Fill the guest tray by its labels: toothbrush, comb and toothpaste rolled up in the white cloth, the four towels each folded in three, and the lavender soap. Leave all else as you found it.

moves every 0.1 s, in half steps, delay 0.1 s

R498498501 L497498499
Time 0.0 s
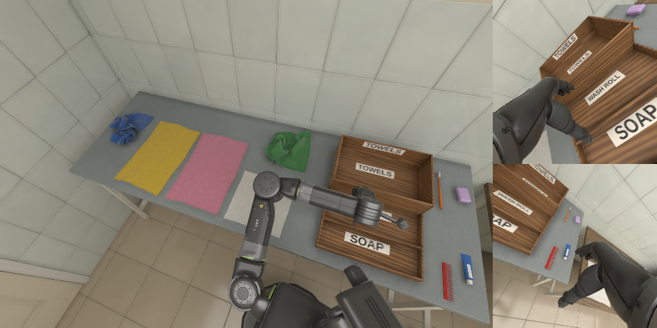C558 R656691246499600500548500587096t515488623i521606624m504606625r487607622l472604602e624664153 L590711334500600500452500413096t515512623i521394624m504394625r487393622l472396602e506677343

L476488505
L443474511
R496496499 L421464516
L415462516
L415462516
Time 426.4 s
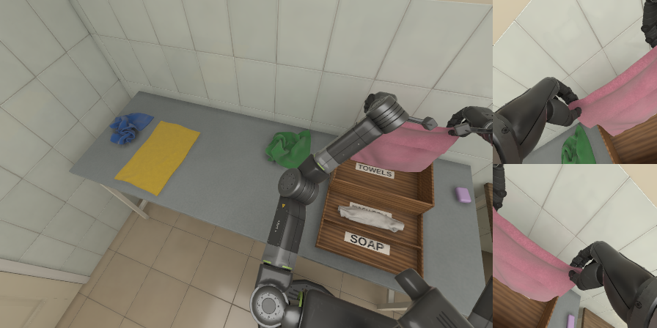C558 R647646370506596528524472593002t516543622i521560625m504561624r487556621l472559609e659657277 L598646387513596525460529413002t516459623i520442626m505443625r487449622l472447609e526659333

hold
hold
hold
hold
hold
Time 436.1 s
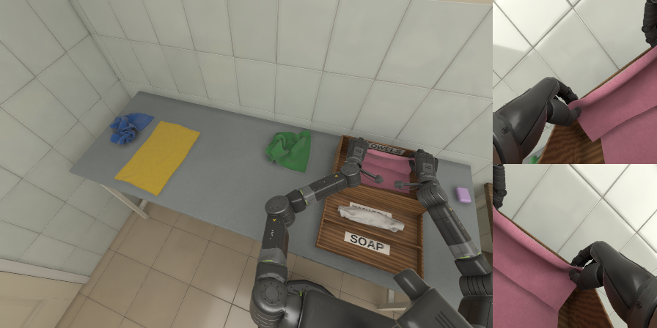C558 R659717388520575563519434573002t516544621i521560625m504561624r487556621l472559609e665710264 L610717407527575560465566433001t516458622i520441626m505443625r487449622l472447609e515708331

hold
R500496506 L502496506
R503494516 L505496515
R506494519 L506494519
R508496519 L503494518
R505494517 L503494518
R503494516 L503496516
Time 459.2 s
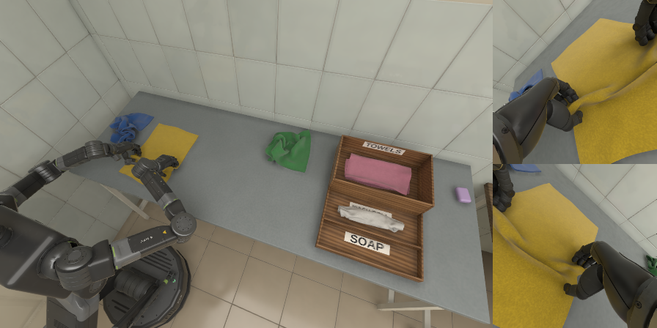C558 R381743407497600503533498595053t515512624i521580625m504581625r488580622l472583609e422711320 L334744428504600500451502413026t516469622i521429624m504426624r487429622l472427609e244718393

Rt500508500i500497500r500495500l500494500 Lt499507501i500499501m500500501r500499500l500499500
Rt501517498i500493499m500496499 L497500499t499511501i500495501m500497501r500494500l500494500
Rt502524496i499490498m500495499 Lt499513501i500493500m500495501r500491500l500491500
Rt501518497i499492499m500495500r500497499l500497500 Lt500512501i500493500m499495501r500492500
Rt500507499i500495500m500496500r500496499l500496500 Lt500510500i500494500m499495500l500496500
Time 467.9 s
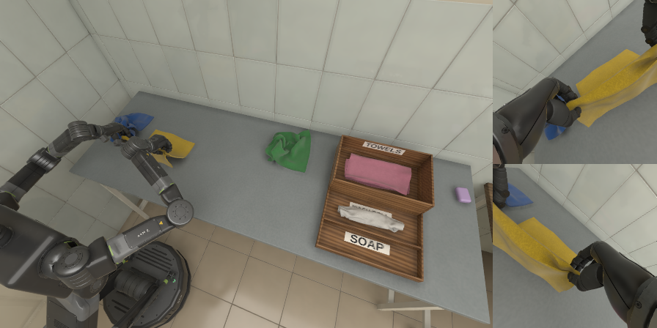C558 R384712414499600508528492596005t516538623i521559625m504558625r487553622l473555609e423696328 L336712433506600505455507411004t516458622i521440625m504439625r487443622l473441609e251703401

R504452513506500498500 L506450513506500498500
R506452513505500496500 L505452511506500498500
R507450515505500496500 L504450513508498498500
R507448517508500498500 L505448515508498498500
R508446519508500498500 L507446517507500496500
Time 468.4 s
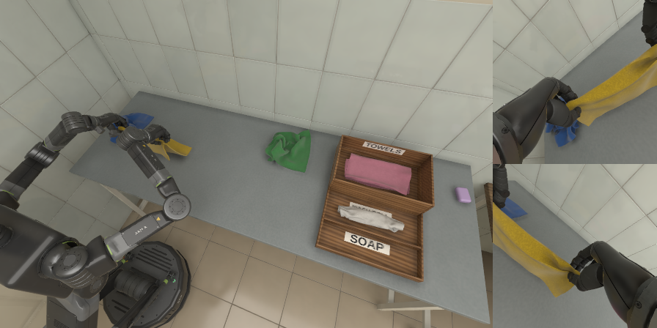C558 R386698419501599514527487595005t516538623i521559626m504558625r487553622l473555609e421689333 L337698438508599512457514411004t516458622i521440625m504439625r487443622l473441609e256694403

R510444518508500498500 L510446518505500496500
R509446516508500498500 L510446518506500498500
R510446518508500498500 L510444518508500498500
R510446518507500496500 L510444518510500497500
R510446518507500496500 L508446519508500498500
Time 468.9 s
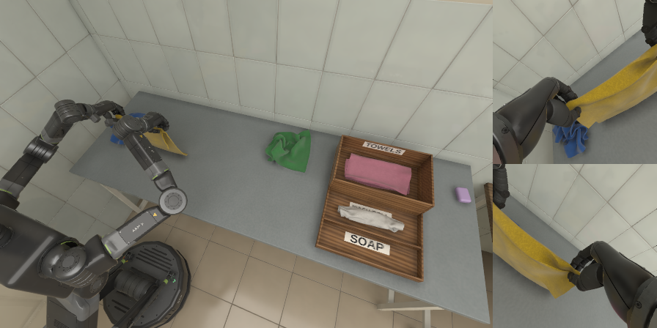C558 R389685424503598519527481594004t516539623i521559626m504558625r487553622l473555609e420683335 L340685443510598516457519412004t516458621i521440625m504439625r487443622l473441609e259688404

R509444516508500498500e494466508 L509446516507500496500
R509446510506500498500 L511448509
R513450502 L511450503504500499500
R515452500504500499500 L512452498
R514450498 L514452498504500499500
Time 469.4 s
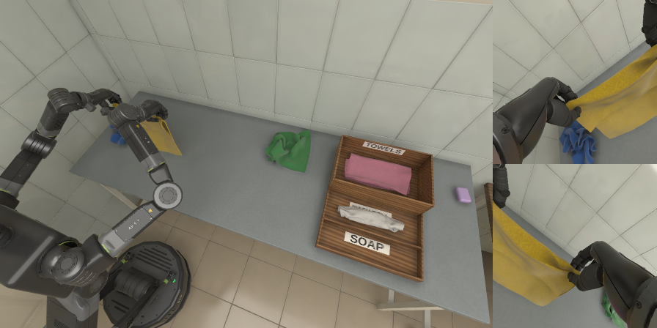C558 R393670428505597524527476593004t516539623i521559626m504558625r487553622l473555609e418674338 L344671447512597521457524413004t516458621i521440625m504439625r487443622l473441609e266677404

R512450498 L515450500e520462496
R512450498502500499500 L513450500504500499500e517462495
R513452500503500497500 L513450500
R513450500 L512452498
R513452500504500499500 L512452498504500499500
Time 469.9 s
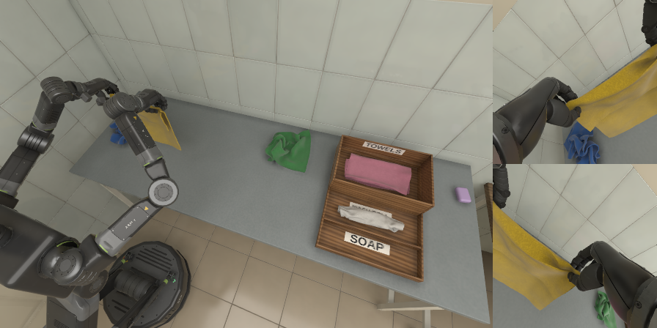C558 R396659428506597525526474593004t516539623i521559626m504558625r487553622l473555609e417668338 L348659447512597523457526413004t516458621i521440625m504439625r487443622l473441609e270669403

R514450498 L512450498
R514450498504500499500 L513450500
R512454498 L512454498503500497500
R506472500 L506470498
R499488498
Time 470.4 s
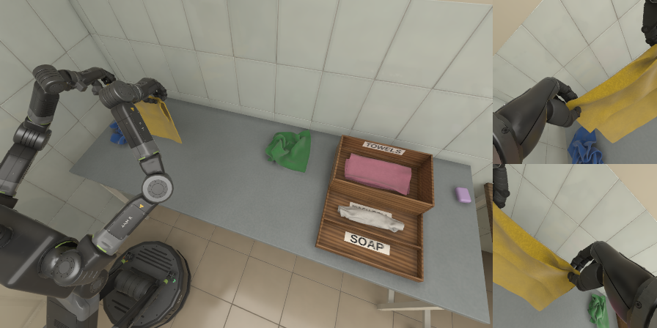C558 R400647429506596527526472592004t516539623i521559626m504558625r487553622l473555609e414661339 L352647447514596525458528414004t516458621i521440625m504439625r487443622l473441609e276660400

L498498501500500500500
L497498499
hold
hold
R497498499
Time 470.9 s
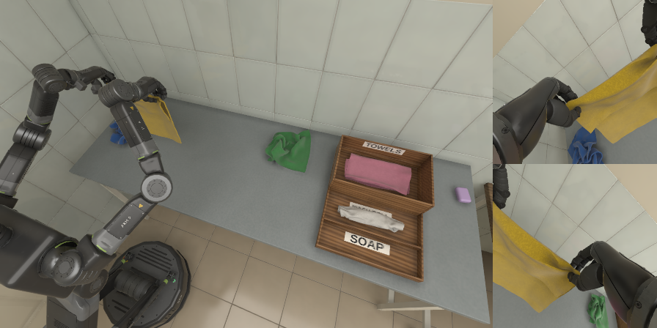C558 R400647429507596527526472592004t516539623i521559626m504558625r487553622l473555609e414660339 L352647447514596525458528414004t516458621i521440625m504439625r487443622l473441609e277659400

L496498499
L496498499
hold
hold
hold
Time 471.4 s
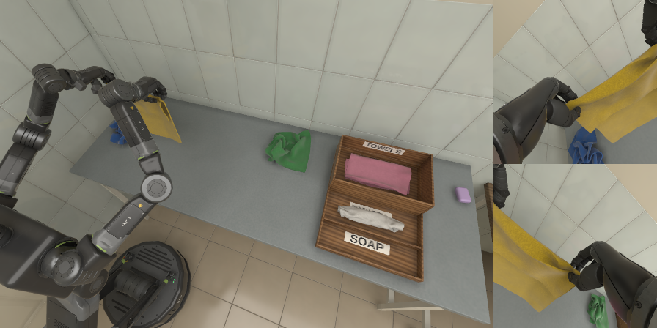C558 R400647429507596527526472592004t516539623i521559626m504558625r487553622l473555609e414660339 L351647448514596525458528414004t516458621i521440625m504439625r487443622l473441609e277659400

hold
hold
hold
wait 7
B500499500
B500496500
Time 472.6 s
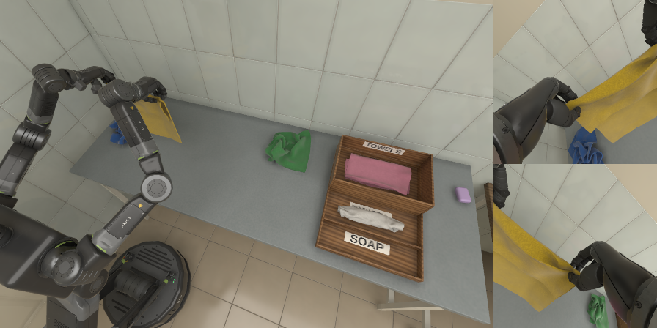C558 R400647429507596527526472592004t516539623i521559626m504558625r487553622l473555609e414660339 L351647448514596525458528414004t516458621i521440625m504439625r487443622l473441609e277659400

B501492500
B501488500
B502484501
B502480501
B503476501
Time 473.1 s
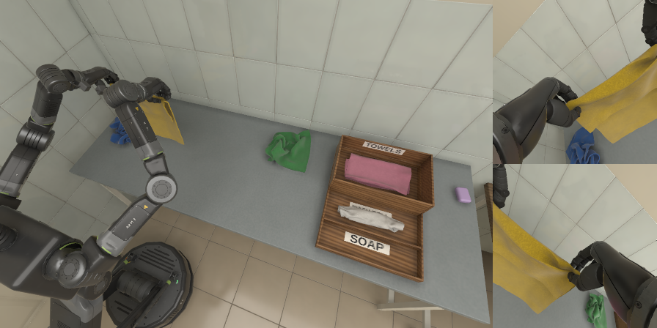C558 R407647427507596527526472592004t516539623i521559626m504558625r487553622l473555609e421660337 L358647446514596525458528414004t516458621i521440625m504439625r487443622l473441609e283659398

B503472500
B503469501
B503465501
B504462501
B504459501
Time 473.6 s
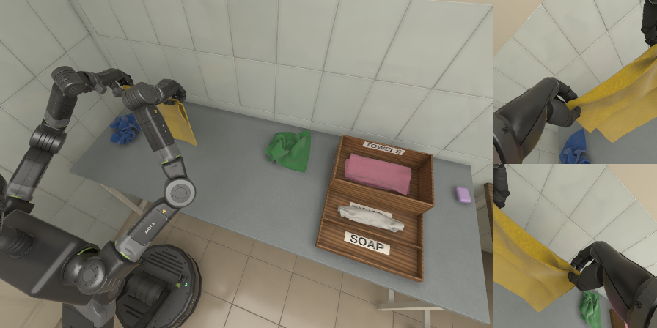C558 R423647422507596527526472592004t516539623i521559626m504558625r487553622l473555609e438660333 L374647441514596525458528414004t516458621i521440625m504439625r487443622l473441609e300659393

L499496498 B505455501
B505452501
B505449502
B505447502
B506444502
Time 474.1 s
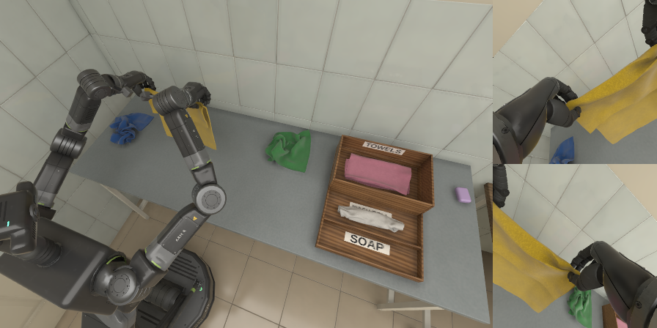C558 R448647416506596527525472593004t516539623i521559626m504558625r487553622l473555609e463660326 L399647434513596525459528413004t516458621i521440625m504439625r487443622l473441609e325659385

B506441501
B506439501
B506439502
B507436502
B507435502
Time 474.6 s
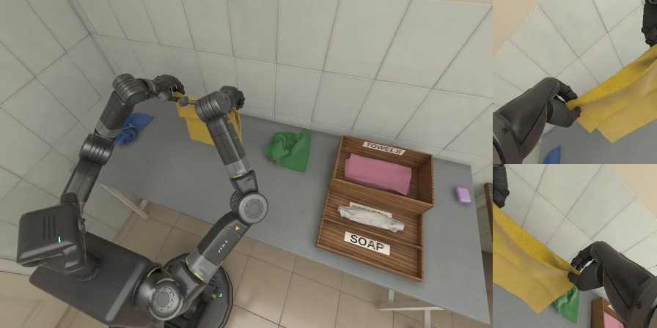C558 R480647408506596528524472593004t516539623i521559626m504558625r487553622l473555609e495660318 L431647425513596525459528413004t516458621i521440625m504439625r487443622l473441609e357659376

B507434502
B507432502
B507432502
B507431502
B507431502
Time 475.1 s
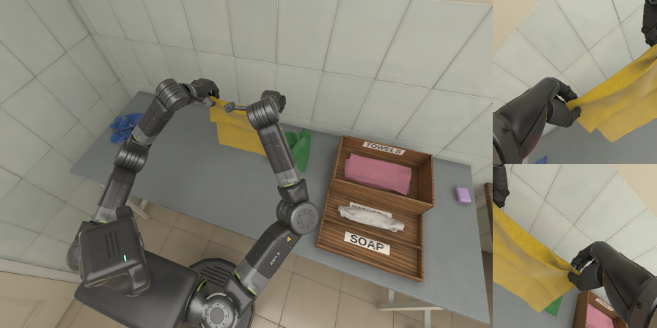C558 R515647399506596528524472593004t516539623i521559626m504558625r487553622l473555609e531660309 L465647416513596525460528413004t516458621i521440625m504438625r487443622l473441609e392659367

B507430502
B507430502
B507431502
B507432502
B507432502
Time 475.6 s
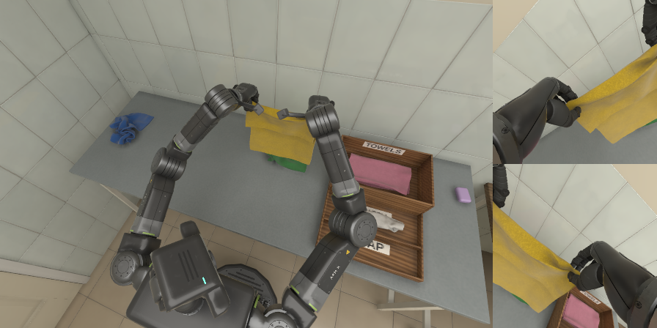C558 R550647390506596528523472593004t516539623i521559626m504558625r487553622l473555609e567660301 L501647407513596525460528413004t516458621i521440625m504438625r487443622l473441609e428659357

B507434502
B506435501
B506436501
B506439502
B506441502
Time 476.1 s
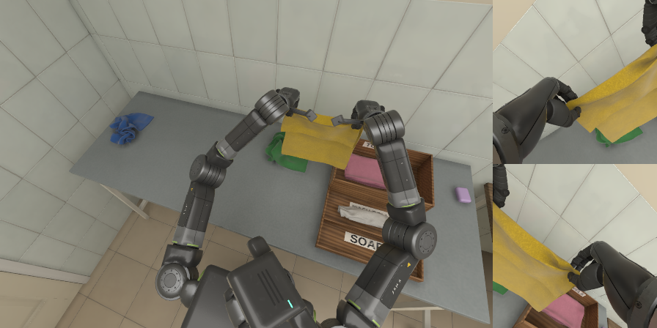C558 R584647382505596528523472593004t516539623i521559626m504558625r487553622l473555609e601660293 L535647398513596525461528412004t516458621i521440625m504438625r487443622l473441609e461659348

B506442502
B506445502
B505447501
B505450501
B505453501
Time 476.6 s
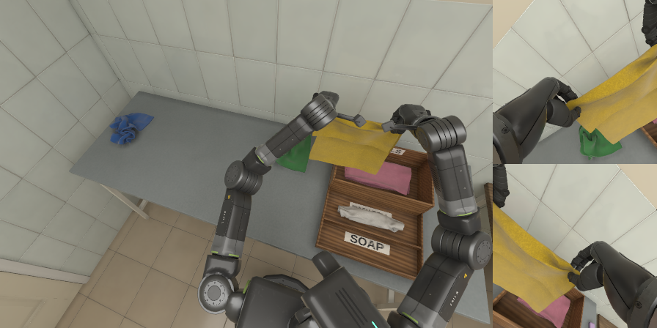C558 R610647376505596528522472593004t516539623i521559626m504558625r487553622l473555609e625660287 L560647392512596525461528412004t516458621i521440625m504438625r487443622l473441609e485659342

B505456501
B504460501
B504463501
B503465501
B503469501
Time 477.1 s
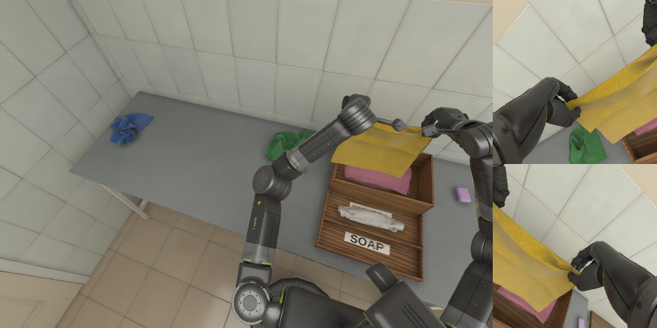C558 R631647371505596528522472593004t516539623i521559626m504558625r487553622l473555609e647660282 L581647387512596525462528412004t516458621i521440625m504438625r487443622l473441609e507659337

B503473501
B503478501
B502481501
B501485500
B501489500
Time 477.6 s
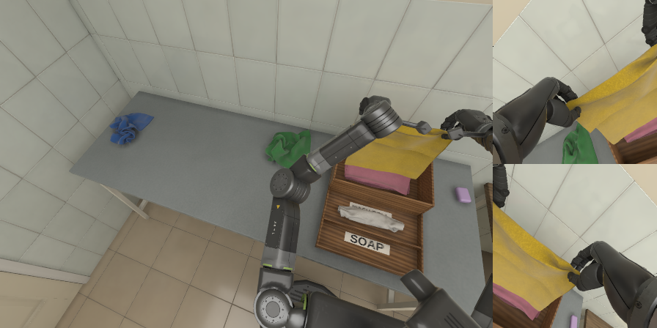C558 R643647368505596528521472594004t516539623i521559626m504558625r487553622l473555609e661660280 L594647385512596525462528412004t516458621i521440625m504438625r487443622l473441609e520659333

B501493500
hold
hold
hold
hold
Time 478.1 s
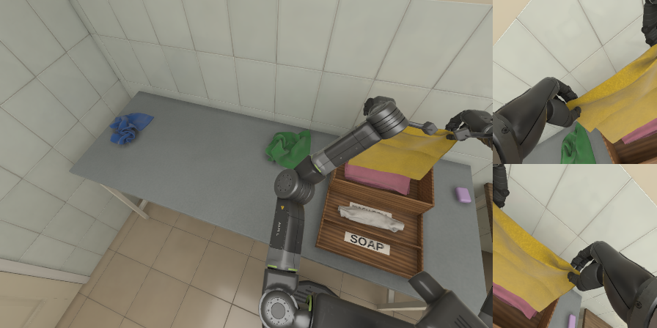C558 R645647368505596528521472594004t516539623i521559626m504558625r487553622l473555609e664660279 L596647384512596526462528412004t516458621i521440625m504438625r487443622l473441609e524659333

hold
hold
hold
hold
hold
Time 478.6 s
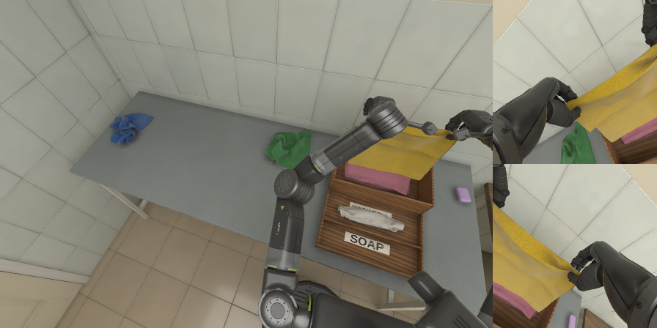C558 R646647368505596528521472594004t516539623i521559626m504558625r487553622l473555609e664660279 L596647384512596526462528412004t516458621i521440625m504438625r487443622l473441609e524659332

hold
hold
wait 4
R501516497 L502516499
R506534498498502501500 L507534502498502501500
R511544501498504501500 L510544505
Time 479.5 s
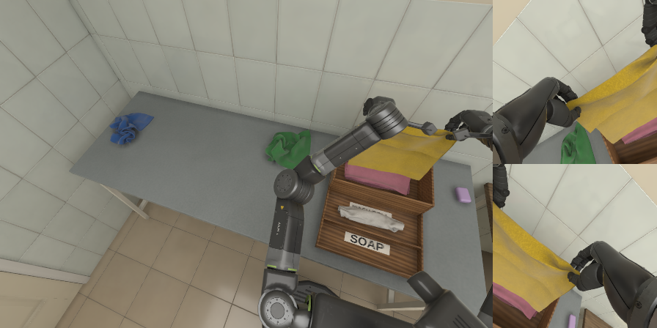C558 R646648368505596528521472594004t516539623i521559626m504558625r487553622l473555609e665661279 L596648384512596526462528412004t516458621i521440625m504438625r487443622l473441609e524660333

R509542501 L510544505498504501500
R508542498498502501500 L509544503
R508540498498502501500 L509542503498502501500
R508540498498504501500 L509540503498502501500
R508542500 L509542503498502501500
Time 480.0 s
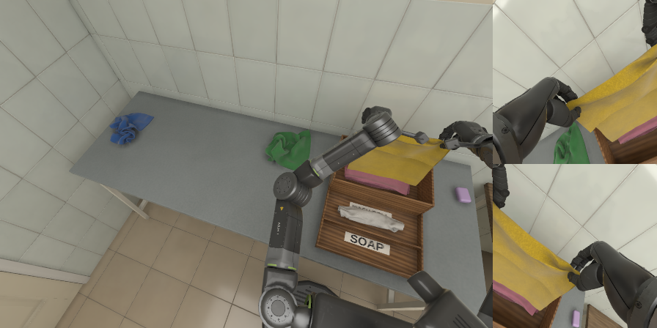C558 R649661368505596526524474593004t516539623i521559626m504558625r487553622l473555609e669670277 L600661386512597523460526412004t516458621i521440625m504439625r487443622l473441609e524669334

R508542500498502501500 L509544503498502501500
R506540500498502501500 L508540504498502501500
R504530499 L504530501
R499520498 L499520498
R497514497 L497516497
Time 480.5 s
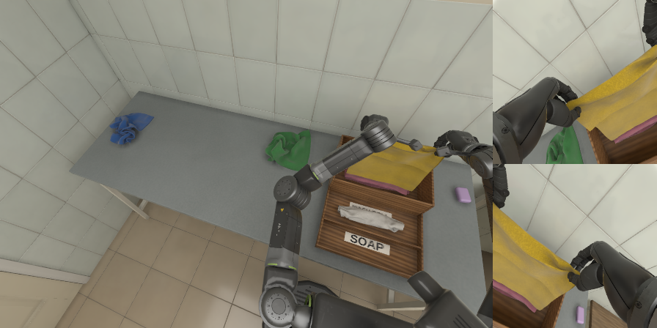C558 R651672368505597524526475593004t516539623i521559626m504558625r487553622l473555609e671676275 L602672387512597521458524413004t516458621i521440625m504439625r487443622l473441609e524676334

R497514497 L496514499
R497516499 L497516499
R498516501 L498516501
R500512506504500499500 L500514506504500499500
R504510511506500498500 L502512512506500498500
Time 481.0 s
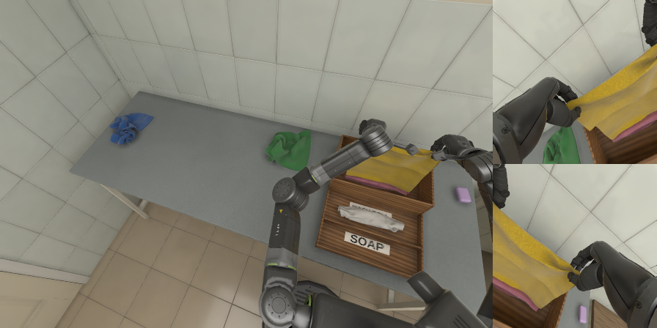C558 R651677369505597525526475593004t516539623i521559626m504558625r487553622l473555609e671679274 L602677387512597522458525413004t516458621i521440625m504439625r487443622l473441609e523679335

R504510513505500496500e501506497 L502512514508502498500
R504510513507500496500e503502497 L502510514507500496500
R504512513508502498500e501510497 L502512514507500496500
R504514513508500498500 L504514513506500498500
R503514516508500498500 L505514515506500498500
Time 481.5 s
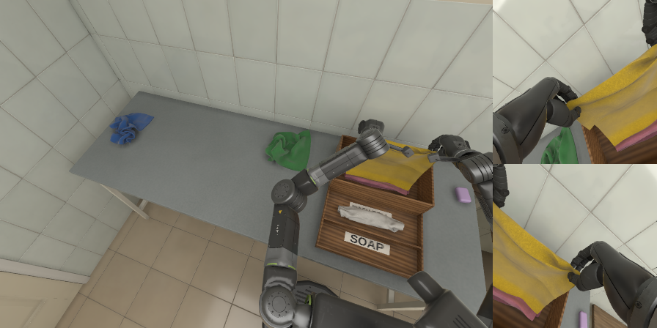C558 R653680372507595529526470592004t516539623i521559626m504558625r487553622l473555609e672681273 L604680391514595527458531415004t516458621i521440625m504438625r487443622l473441609e522682335

R505514515506500498500m500495498 L505514515506500498500
R504514513506500498500 L503516516506500498500
R504514513507500496500 L502516514507500496500
R504516513507500496500 L504516513507500496500
R504516513508500498500 L504514513508500498500e496506501
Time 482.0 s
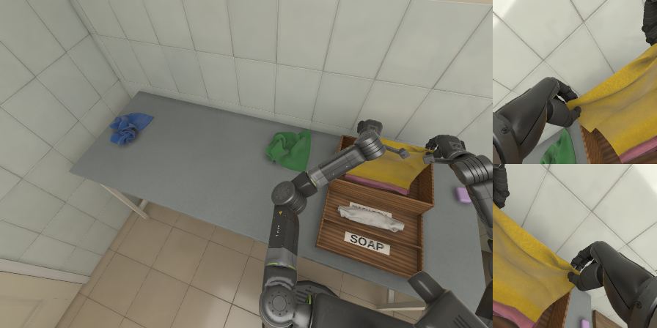C558 R655685377510593535525463590004t516539623i521559626m504558625r487553622l473555609e672685273 L606685396517593532459536416004t516458621i521440625m504438625r487443622l473441609e522686334

R504516513508500498500 L504514513508500498500
R504516513506500498500 L502514514507500496500
R502514514508500498500 L502514514507500496500
R502514514507500496500 L502516514508500498500
R504516513507500496500 L504516511506500498500
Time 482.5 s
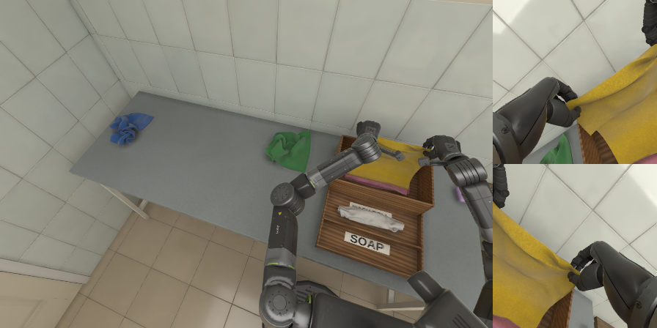C558 R656689381511591540524458588004t516539623i521559626m504558625r487553622l473555609e671689273 L607689400519591538460542419004t516458621i521440625m504438625r487443622l473441609e521688334

R504514511508500498500 L504514511506500498500
R500508506 L500508506
L498502501
R497496499 L497498499502500499500
hold
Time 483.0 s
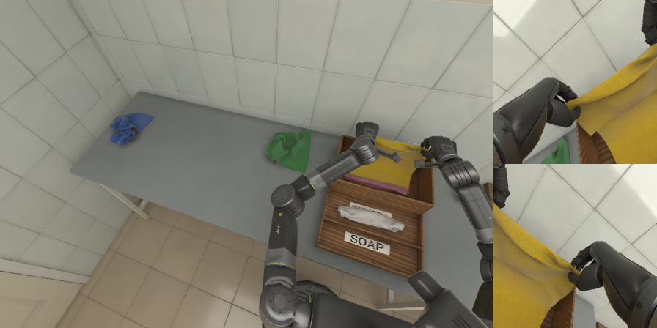C558 R657692384513589544523454586004t516539623i521559626m504558625r487553622l473555609e671691273 L608692403519589541460545420004t516457621i521440625m504438625r487443622l473441609e521690334

hold
hold
hold
hold
hold
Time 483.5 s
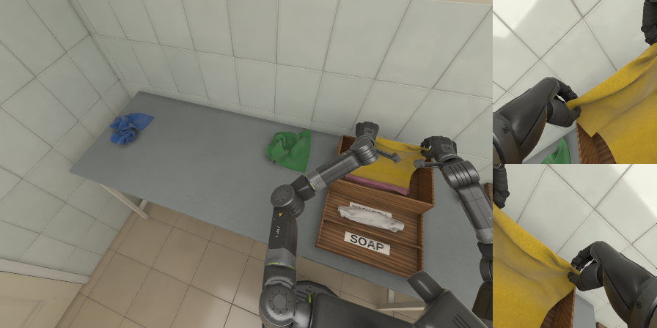C558 R657692384513589544523454586004t516539623i521559626m504558625r487553622l473555609e671691273 L608693403519589542460546421004t516457621i521440625m504438625r487443622l473441609e521690334

hold
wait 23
R502504506501500497500 L500504506501500497500
R504512513505500496500 L502510514505500496500
R505516517508500498500 L505516517508500498500
R505514517508500498500 L505516517508500498500
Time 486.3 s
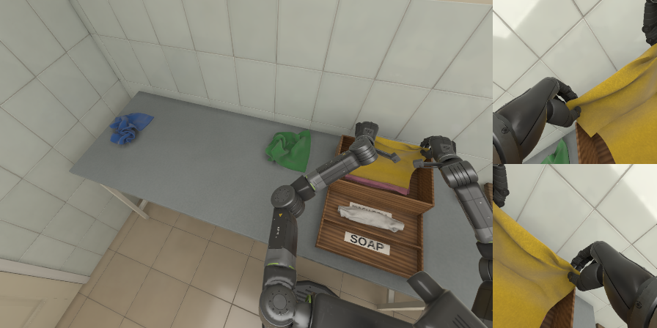C558 R658694387514588546522452585004t516539623i521559626m504558625r487553622l473555609e670693273 L609694405521588543461548422004t516457621i521440625m504438625r487443622l473441609e522692334

R505514515508500498500 L505516515508500498500
R505514515508500498500 L503514516508500498500
R505514515508500498500 L503514516507500496500
R505514515507502496500 L505514515507500496500
R504518513507502496500 L505518515508500498500m500504499
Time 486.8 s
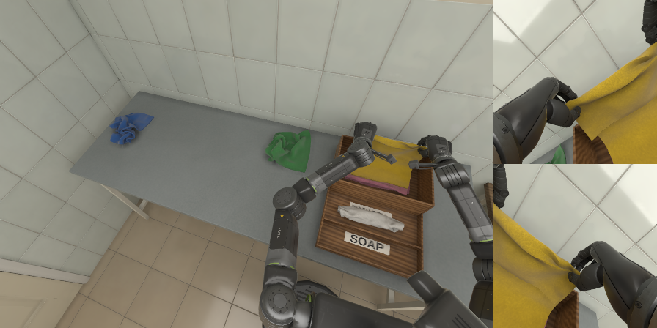C558 R660698391515585551522447582004t516539623i521559626m504558625r487553622l473555609e669696274 L611698410522585548462553425004t516457621i521440625m504438625r487443622l473441609e523694333

R502520514508500498500 L504520513506500498500
R504520513506500498500e492508502 L502522512506500498500
R504520513506500498500e492506502 L502520512507500496500t501492498l500501500
R504520511508500498500 L502520514507498496500
R504524511 L504522511506498498500
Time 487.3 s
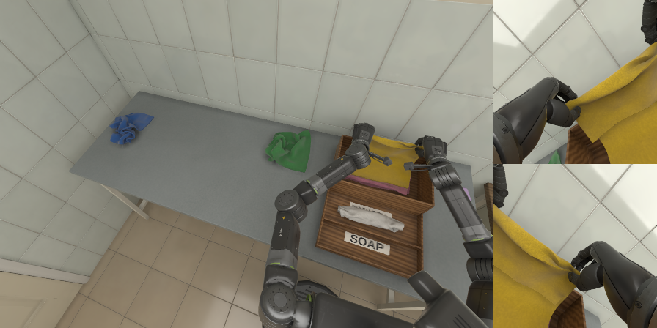C558 R662705396517581556521441578004t516539623i521559626m504558625r487553622l473555609e667699275 L613705415525581554463559428003t516457621i521440625m504439625r487443622l473441609e525698331

R502516508504500499500 L502518506504500499500i500509497m500505498r500501500l500501500
R499512503 L498512501t501492497
R497510499 L496510499
R497510499 L497512499
R497510499 L498512501
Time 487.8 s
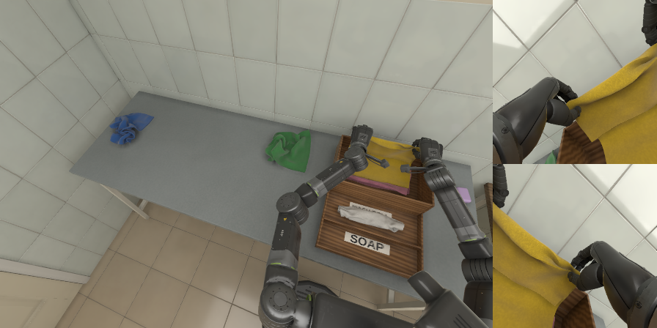C558 R662709398518580558520439577004t516539623i521559626m504558625r487553622l473555609e665702275 L613709416525579555464561429003t516457622i521439625m504439625r487444622l473442609e526700330

R497512499 L498512501
R497512499 L497510499
R497512499 L497510497
R495510491498500501500 L495510491498500501500
R492510481 L491512484496500501500
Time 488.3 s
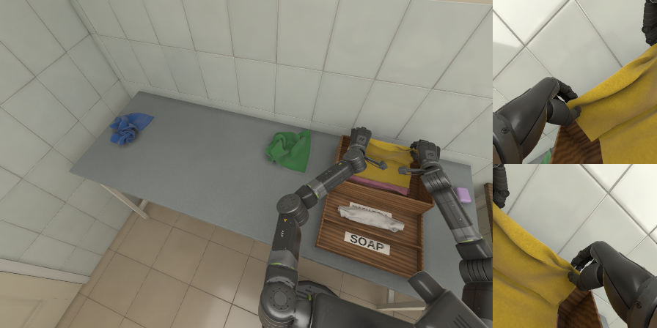C558 R662713398518580558520440577004t516539623i521559626m504558625r487553622l473555609e665704274 L613713416525580555464561429003t516457622i521439625m504439625r487444622l473442609e526702330

R491510478496500501500 L489512478496500501500
R491512478496500501500 L490512476496500501500
R492512480496500501500 L491510478496500501500
R492512480494500502500 L490512480494500502500e486504502
R490512480494500502500 L490512482494500502500
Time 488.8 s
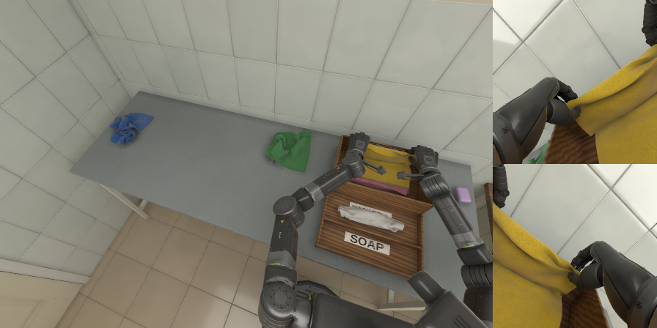C558 R660717393517582555521442579004t516539623i521559626m504558625r487553622l473555609e667706271 L612717411524582552463558427003t516457622i521439625m504439625r487444622l473442609e523705329

R490512482494500502500 L491512484494500502500
R493512483492500502500 L493514483492500502500
R493512483492500502500 L493512483493500504500
R493512483494500502500 L492512481493500504500
R493514483494500502500 L492514481492500502500r500501500
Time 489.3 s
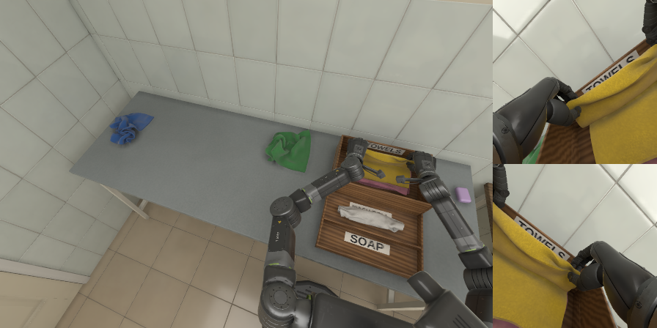C558 R659721388515585550522448582004t516539623i521559626m504558625r487553622l473555609e668707269 L610721407522585548462552424003t516457622i521439625m504439625r487444622l473442609e520707330

R493514483492500502500 L493514483494500502500
R490514482492500502500 L491514484494500502500
R491510484494500502500 L491512484494500502500
R493510485494500502500e505496496 L491510486494500502500
R494510487494500502500 L494510487494500502500
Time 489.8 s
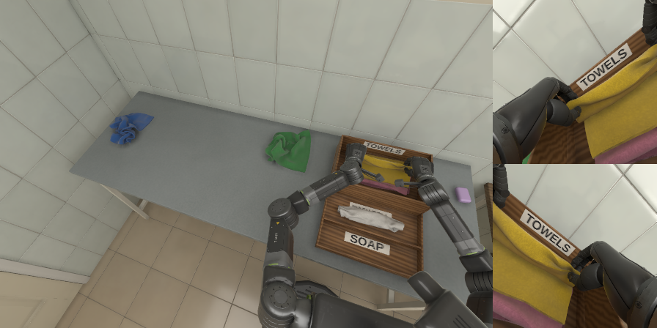C558 R657726384513588545523453585004t516539623i521559626m504558625r487553622l473555609e670708267 L608726402520589542461547421003t516457622i521440625m504439625r487445622l473442609e517709329

R494508487494500502500 L494510487494500502500
R493510485494500502500 L494510487494500502500
R493508485494500502500 L493510485494500502500
R494508487494500502500 L493508485495500504500
R494508487494500502500 L494508487495500504500
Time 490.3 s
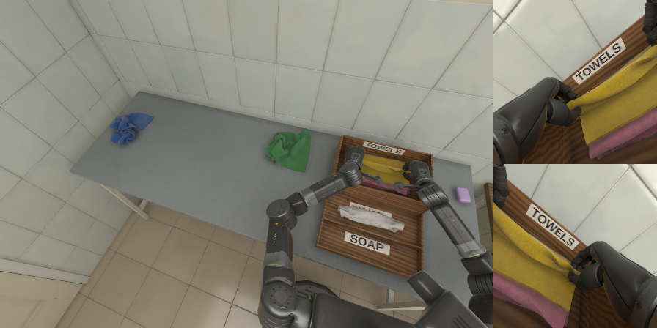C558 R656729380512591540524458588004t516539623i521559626m504558625r487553622l473555609e671708265 L607729399519591538460542419003t516457622i521440625m504439625r487445622l473442609e517710329

R494510487494500502500 L492508488494500502500
R494508487 L492508488494500502500
R494506487496500501500 L494506487496500501500t500491496
R494504487497500503500 L494506487496500501500
R495502491
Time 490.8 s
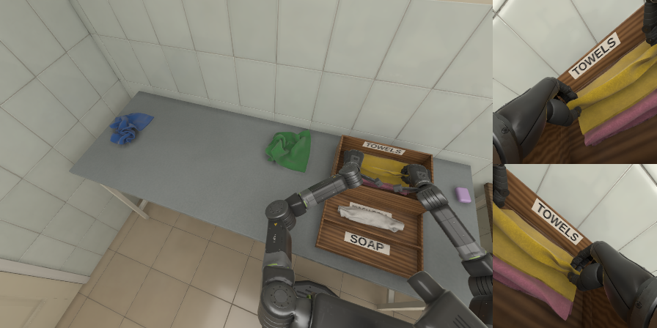C558 R654732377510593536525463589004t516539623i521559626m504558625r487553622l473555609e671709264 L606732396517593533459537417003t516458622i521440625m504439625r487445622l473442609e515712328

R497500497498500501500
hold
hold
hold
R496496495
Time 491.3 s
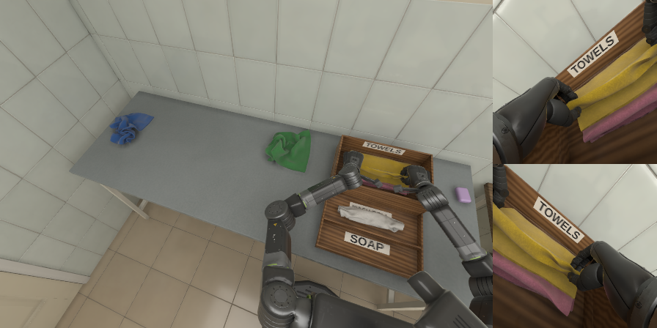C558 R654732377509593535525464590004t516539623i521559626m504558625r487553622l473555609e671709264 L605732395516593532459536416003t516458622i521440625m504439625r487445622l473442609e515712328

R495498491 L497498497
R497498490 L496498495
R497498490
R495496491 L497496497
R495498491 L497496497i499508498
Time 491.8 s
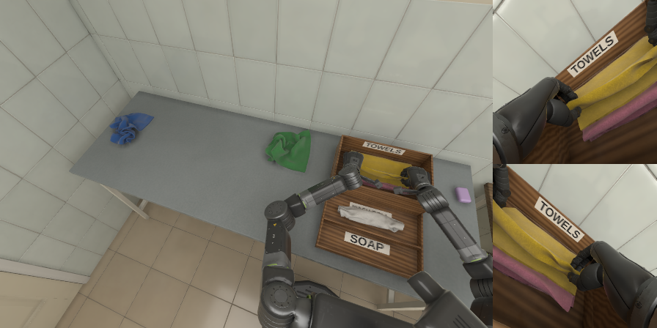C558 R653732375509593535525464590004t516539623i521559626m504558625r487553622l473555609e672710263 L605732395516593532459536416003t516458622i521440625m504439625r487445622l473442609e515712328

R496496495496500501500t500507497i500495498m500499499r500503500l499504500 L497496497494500502500t500497499i500504499m500501499r500496500l499497500
R499496498490500503500t499495500i500503499m500506500r500511500l500506500 L497496497490500503500t499509501i500496500m500496500r500492500l500492500
R497494499492500502500t499487501i500510500m500511500r500516500l500514500 L497494499492500502500t499516502i500491500m500492500r500487500l499488500
Rt499486501i500510500m500511500r500512500l500510500 Lt499517502i500490500m500492500r500489500l499489500
Rt499488501i500508500r500507500l501508500 Ll500493500
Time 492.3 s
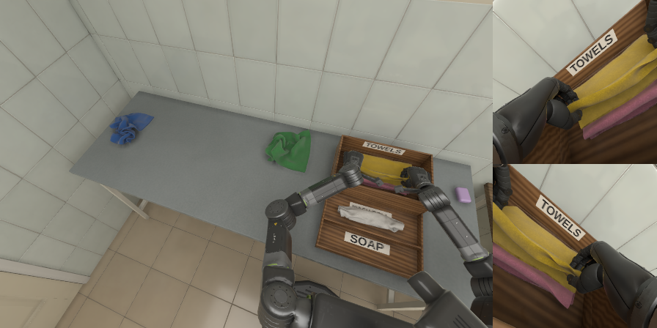C558 R653732374508595531526468591023t515528624i521567625m504567625r487567622l472566610e672709264 L605732394515595528458531415024t515471624i521433625m504433625r487433622l472431609e516710329

Rt500495500i500503500m500502500l500506500 Lt500505500
Rt500499500 L499498498t500501500i500500501
R499496498498500501500t500497500i500503500m500503500r500504500l500506500 L499498498498500501500t500504500i500497500m500496500r500496500l501496500
R499496498492500502500t500493500i500507500m500508500r500508500l500508500 L497496497494500502500t500507500i500493500m500493500r500492500l500492500
R497494497490500503500t500496500i500504500m500505500r500505500l500505500 L496494495491500505500t500504500i500496500m500496500r500495500l500495500
